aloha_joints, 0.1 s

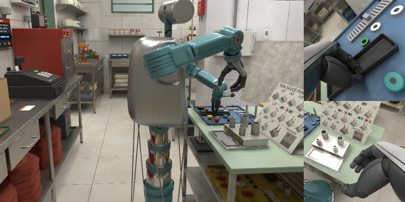R joints 97 107 -73 134 -62 78 -145, 258 -323 334, -35 43 -83, 94 13 -33, 40, tips 15 19 125, 21 74 125, 4 74 125. L joints 57 50 -85 104 44 -106 152, 388 353 26, 0 0 -100, 8 -100 0, 0, tips 15 -39 124, 24 -52 126, 6 -53 125. Torso joints 400. Base. Camera -53 -1414 529, 1 97 -23, 100 -1 0
[0.997, 0.878, -1.488, 1.816, 0.762, -1.854, 2.651, 0.00, 0.015, -0.039, 0.124, 0.024, -0.052, 0.126, 0.006, -0.053, 0.125, 1.687, 1.869, -1.269, 2.338, -1.089, 1.357, -2.532, 0.42, 0.015, 0.019, 0.125, 0.021, 0.074, 0.125, 0.004, 0.074, 0.125, 0.400, 0.000, 0.000, 0.000]

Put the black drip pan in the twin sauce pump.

[1.050, 0.901, -1.498, 1.871, 0.808, -1.892, 2.661, 0.00, 0.016, -0.048, 0.121, 0.022, -0.046, 0.124, 0.006, -0.049, 0.123, 1.687, 1.870, -1.269, 2.338, -1.089, 1.357, -2.533, 0.42, 0.015, 0.019, 0.125, 0.021, 0.074, 0.125, 0.004, 0.074, 0.124, 0.400, 0.000, 0.000, 0.000]
